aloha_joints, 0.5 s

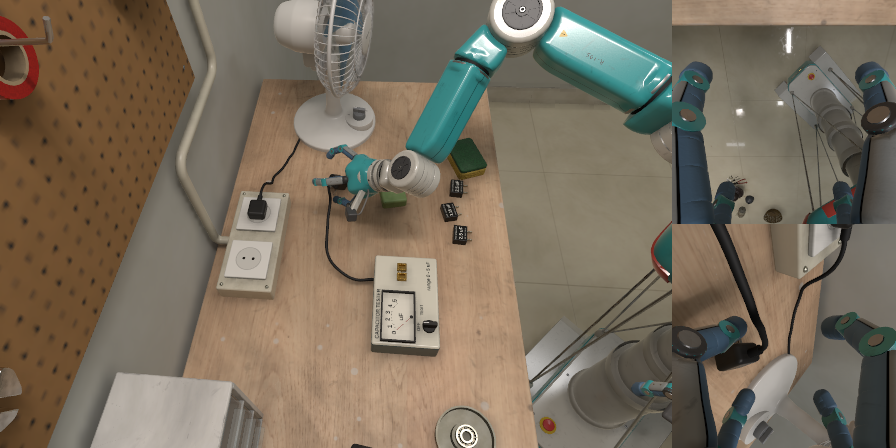R joints 86 98 -117 102 -140 68 -28, 402 -715 95, 21 -79 -58, -37 -62 70, 77, tips 0 -45 123, 45 0 123, 0 45 123, -44 0 123. L joints 111 20 -71 74 -72 96 -11, 417 -49 258, 0 0 -100, 0 -100 0, 126, tips 0 73 123, 73 0 123, 0 -73 123, -73 0 123. Torso joints 465. Camera 753 -241 814, -32 -45 -83, -77 64 -4
[1.929, 0.344, -1.248, 1.296, -1.250, 1.679, -0.187, 1.00, 0.000, 0.073, 0.123, 0.073, 0.000, 0.123, 0.000, -0.073, 0.123, -0.073, 0.000, 0.123, 1.496, 1.703, -2.049, 1.777, -2.445, 1.185, -0.487, 0.61, 0.000, -0.045, 0.123, 0.045, 0.000, 0.123, 0.000, 0.045, 0.123, -0.044, 0.000, 0.123, 0.465]

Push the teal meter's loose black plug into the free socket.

[1.929, 0.343, -1.248, 1.295, -1.250, 1.679, -0.188, 1.00, 0.000, 0.073, 0.123, 0.073, 0.000, 0.123, 0.000, -0.073, 0.123, -0.073, 0.000, 0.123, 1.429, 1.801, -2.029, 1.815, -2.482, 1.195, -0.133, 0.56, 0.000, -0.042, 0.123, 0.042, 0.000, 0.123, 0.000, 0.042, 0.123, -0.041, 0.000, 0.123, 0.465]
